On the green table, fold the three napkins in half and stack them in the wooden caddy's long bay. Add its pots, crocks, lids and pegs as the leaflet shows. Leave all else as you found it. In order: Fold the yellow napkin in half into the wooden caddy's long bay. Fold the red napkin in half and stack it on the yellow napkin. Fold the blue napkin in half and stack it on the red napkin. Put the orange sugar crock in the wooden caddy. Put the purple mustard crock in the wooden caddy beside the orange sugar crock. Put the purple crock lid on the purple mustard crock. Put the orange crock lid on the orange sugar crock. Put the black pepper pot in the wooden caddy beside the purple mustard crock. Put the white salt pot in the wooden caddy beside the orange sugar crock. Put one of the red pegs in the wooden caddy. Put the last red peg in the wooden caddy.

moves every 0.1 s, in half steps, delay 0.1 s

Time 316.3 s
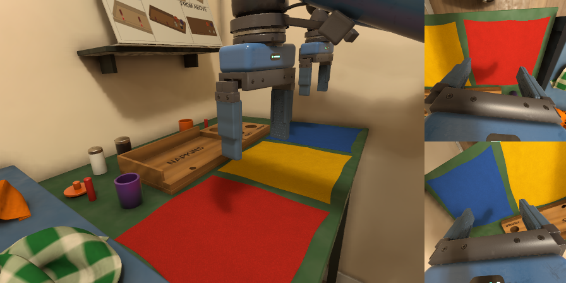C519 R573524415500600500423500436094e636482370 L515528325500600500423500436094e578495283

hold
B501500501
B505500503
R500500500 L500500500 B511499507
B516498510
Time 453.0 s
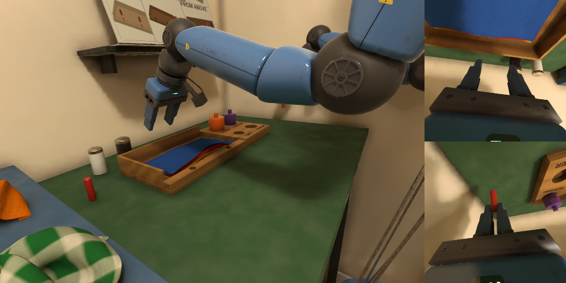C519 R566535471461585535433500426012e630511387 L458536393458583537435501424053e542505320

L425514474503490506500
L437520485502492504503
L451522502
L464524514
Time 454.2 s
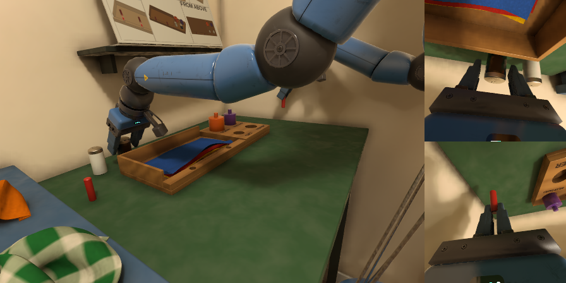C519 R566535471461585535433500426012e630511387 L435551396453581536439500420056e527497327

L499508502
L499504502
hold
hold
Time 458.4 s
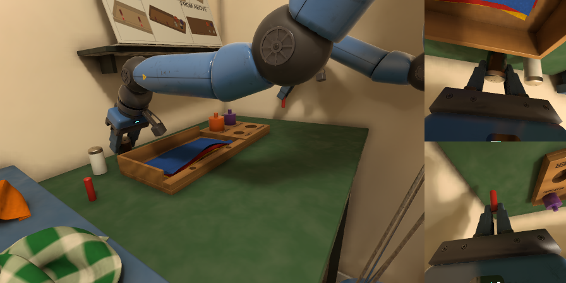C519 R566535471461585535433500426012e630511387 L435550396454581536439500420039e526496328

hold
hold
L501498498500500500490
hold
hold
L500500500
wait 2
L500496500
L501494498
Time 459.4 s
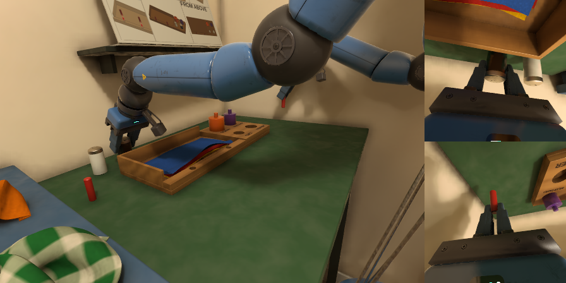C519 R566535471461585535433500426012e630511387 L435550396454581536439500420039e526496328

L503488499
L505482498
L507472495
L510464494
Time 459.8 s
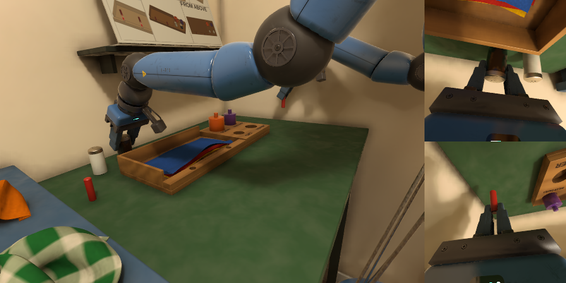C519 R566535471461585535433500426012e630511387 L435548396454581536439500420039e527496328

L511456493
L514452492500502500500
L520456489500504500500
L528466486500504500500
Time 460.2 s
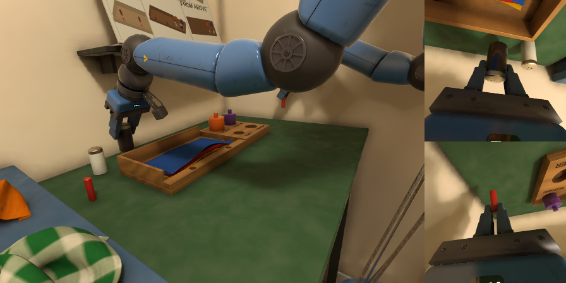C519 R566535471461585535433500426012e630511387 L438538394454581536439500421039e530499325

L545474489500504500500
L563482490500506500500
L572488495500506500500
L575492501500508500500
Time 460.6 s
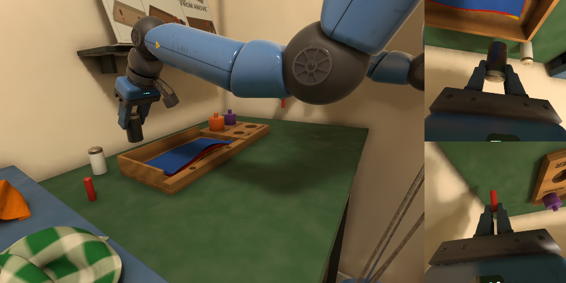C519 R566535471462585535433500426012e630511387 L450533391455581538436500424039e539504321

L576496511500508500500
L578500521500508500500
L582500530500508500500
L587500538501508498500
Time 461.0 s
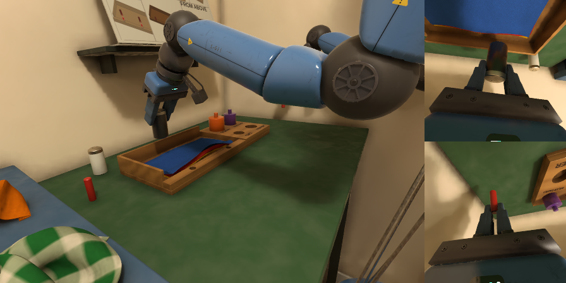C519 R566535471462585535433500426012e630511387 L467532395457581540431500427039e548507317

L587500545501508498500
L587500549500508500500
L585500553500508500500
L581500555500508500500
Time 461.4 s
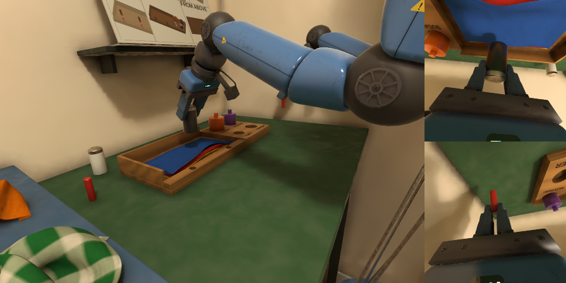C519 R566535471462585535433500426012e630511387 L484532403460581542428500431039e553508317

L574500556500508500500
L571500557501508498500
L571502561501510498500
L571504565500512500500
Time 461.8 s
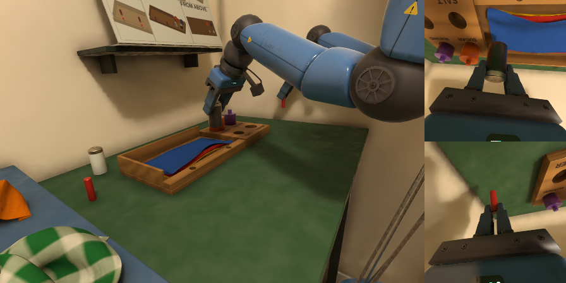C519 R566535471462585535433500426012e630511387 L501532415462581545424500435039e556508320

L572504568500510500500
L570508567500510500500
L565508564500510500500
L559508559501508498500
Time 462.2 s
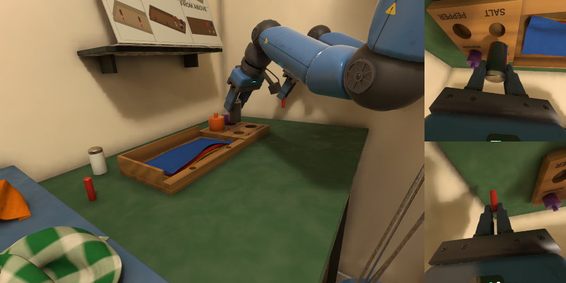C519 R566535471462585535433500426012e630511387 L519534432466581548418499442039e559505330

L547510547501506498500
L535512536
L525514525500504500500
L517516519
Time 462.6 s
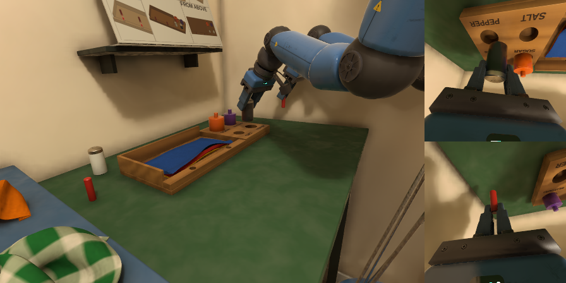C519 R566535471461585535433500426012e630511387 L528536441468581549416500445039e560503335

L511516513
L508514507
L503510502
L502506501
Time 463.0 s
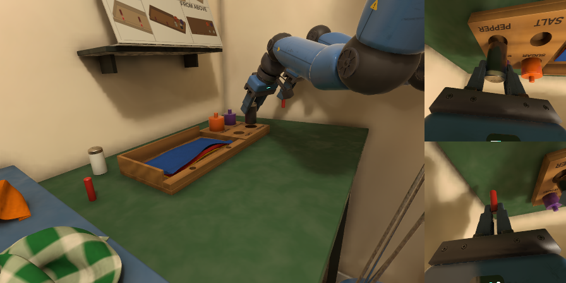C519 R566535471461585535433500426012e630511387 L530540445469581549416500446039e561502337

L500502500
hold
hold
L500500500
L500502500
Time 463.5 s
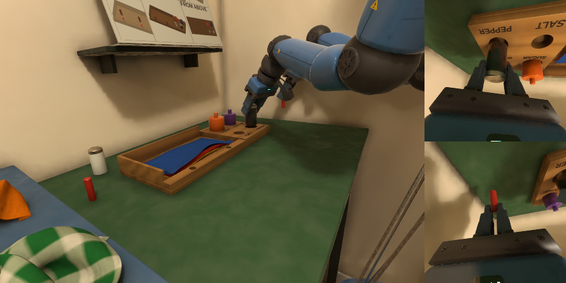C519 R566535471461585535433500426012e630511387 L531541445469581549416500446039e561502337

L500504500
L501506498
L501508498
L501508498
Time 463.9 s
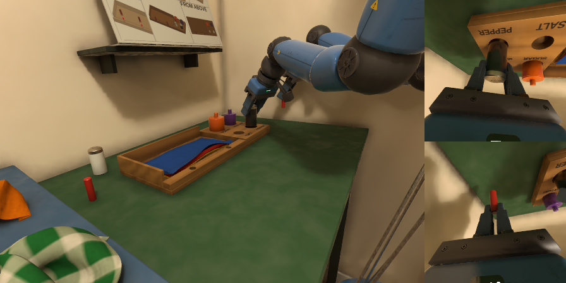C519 R566535471461585535433500426012e630511387 L531542445469581549416500446039e561502337

L500508500
L500510500
L500510500
L500510500
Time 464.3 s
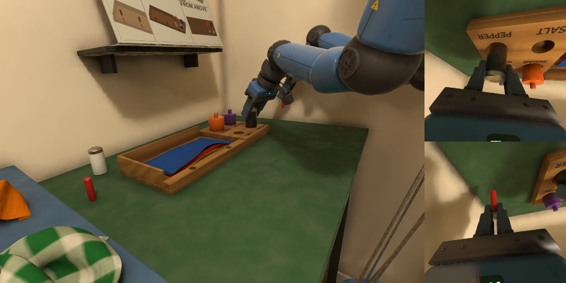C519 R566535471461585535433500426012e630511387 L531544445469581549416500446039e561502337

L500510500
L500508500
L501508498
L501508498
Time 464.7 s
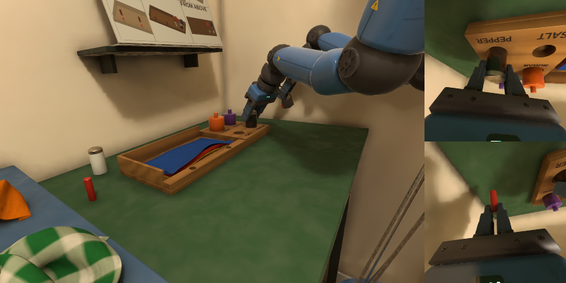C519 R566535471461585535433500426012e630511387 L531547445469581549416500446039e561502337

L500508500
hold
hold
hold
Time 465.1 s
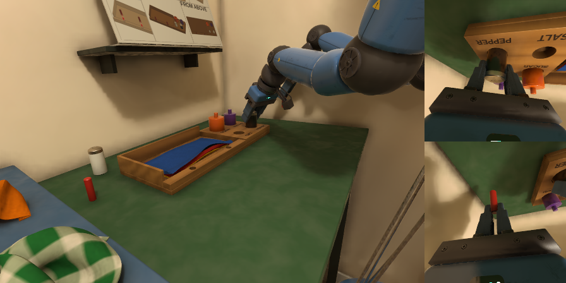C519 R566535471461585535433500426012e630511387 L531547445469581550416500446039e561502337

L500504500
L500500500500500500514
hold
hold
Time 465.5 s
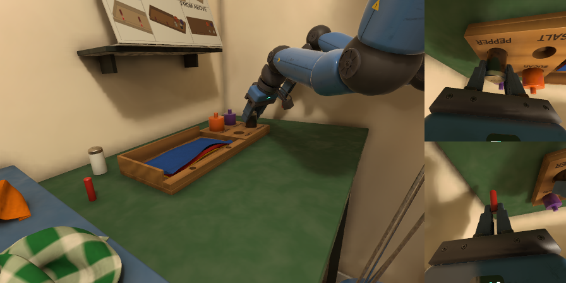C519 R566535471461585535433500426012e630511387 L531547445469581550416500446039e561502336

hold
hold
hold
hold
hold
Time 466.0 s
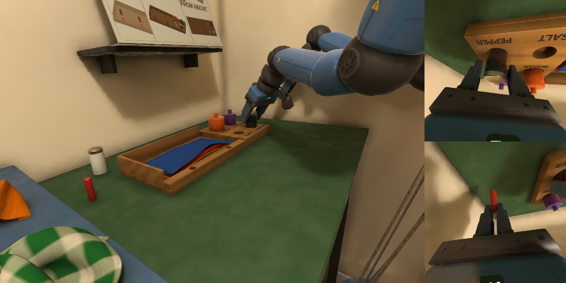C519 R566535471461585535433500426012e630511387 L531547445469581550416500446053e561502337

L501498498
L502494497
L505490496
L506484494
L505478491
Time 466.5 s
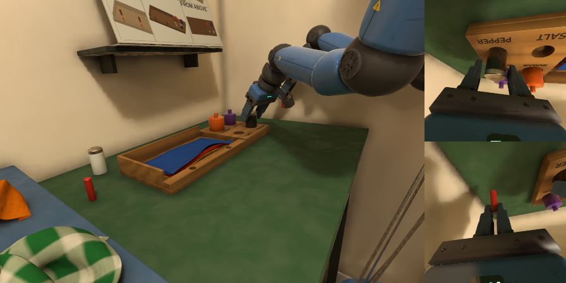C519 R566535471461585535433500426012e630511387 L531545444469581550416500446053e561503336

L504474489
L504466484
L504458481
L497462480
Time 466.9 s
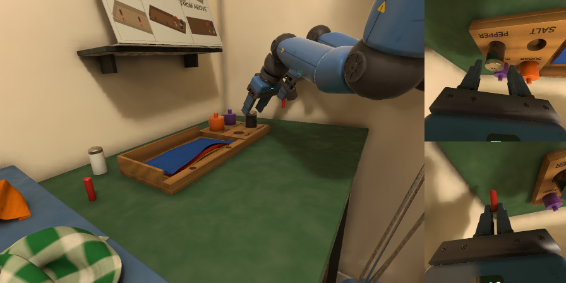C519 R566535471461585535433500426012e630511387 L532538441469581550416500446053e562504333

L489470478500498500500
L477482471
L464492466500496500500
L453496457500494500500
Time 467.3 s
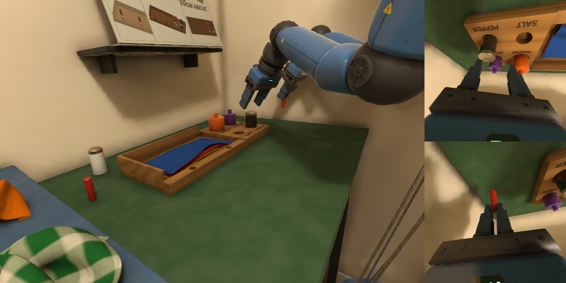C519 R566535471461585535433500426012e630511387 L527533434468581549417501445053e561505329

L442498449500494500500
L431498443500492500500
L424498439500490500500
L419498436499490502500
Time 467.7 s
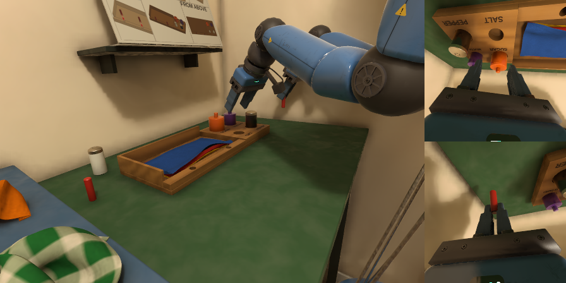C519 R566535471461585535433500426012e630511387 L515533424466581548419501441053e559507324

L416498434499488502497
L413498435500488500500
L414498437500488500500
L419500440499488502500
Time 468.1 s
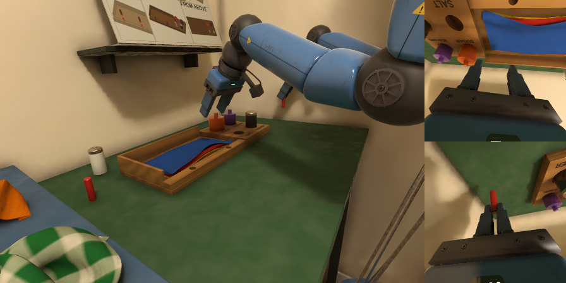C519 R566535471461585535433500426012e630511387 L493533408461581544425501433051e556508316

L423500445499490502500
L426500449500490500500
L427500450500490500500
L427502450500490500500
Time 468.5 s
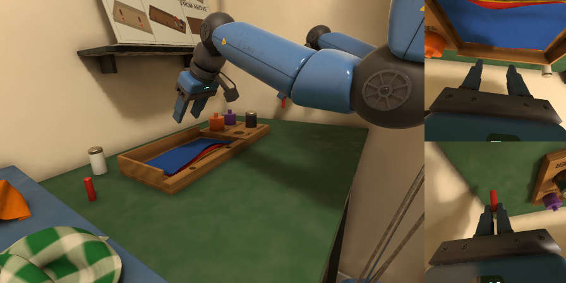C519 R566535471461585535433500426012e630511387 L477533396458581541431501428050e552508315

L423502449499488502500
L421502448499488502500
L421504448500488500500
L424506452500488500500
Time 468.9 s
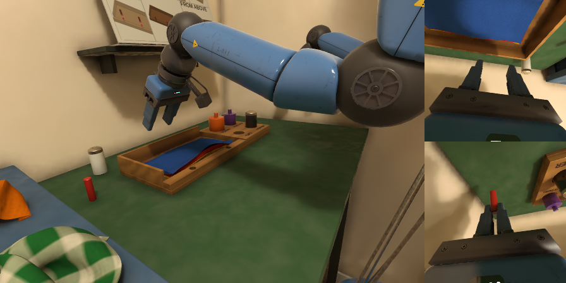C519 R566535471461585535433500426012e630511387 L459534385455581537437500422050e546507315

L426508456500490500500
L428508461499490502500
L434508467499490502500
L441508478500494500500
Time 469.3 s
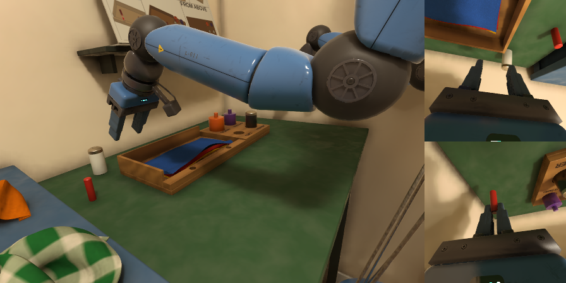C519 R566535471461585535433500426012e630511387 L443536376452581533443500418050e538505316

L450510488500496500500
L457512499
L463514509500498500500
L467518514
